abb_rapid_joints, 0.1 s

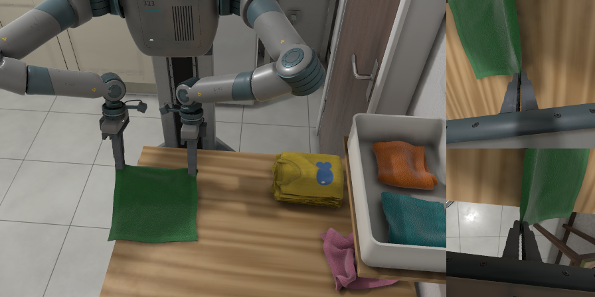R joints 95 33 -123 140 50 -76 29, 455 -156 93, 32 -2 -95, 94 -7 32, 6. L joints 96 21 -122 133 54 -73 28, 471 73 90, 33 -2 -94, -94 6 -33, 4. Torso joints 727. Base. Camera 1388 198 1184, -68 -2 -74, -2 100 -1
T_ROB_R: MoveAbsJ [94.8,33.2,-122.8,140.2,50.4,-76.4,29.5], vmax, fine, tool0;
T_ROB_R: g_MoveTo 5.8;
T_ROB_L: MoveAbsJ [96.2,20.7,-122.1,133.3,53.9,-72.5,28.2], vmax, fine, tool0;
T_ROB_L: g_MoveTo 4.2;
Set_torso [726.9];
Set_base [0.0,0.0,0.0];

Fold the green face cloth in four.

T_ROB_R: MoveAbsJ [98.4,34.1,-121.5,136.2,57.5,-72.1,22.4], vmax, fine, tool0;
T_ROB_R: g_MoveTo 7.2;
T_ROB_L: MoveAbsJ [98.9,21.6,-120.7,130.6,60.5,-70.1,23.7], vmax, fine, tool0;
T_ROB_L: g_MoveTo 1.3;
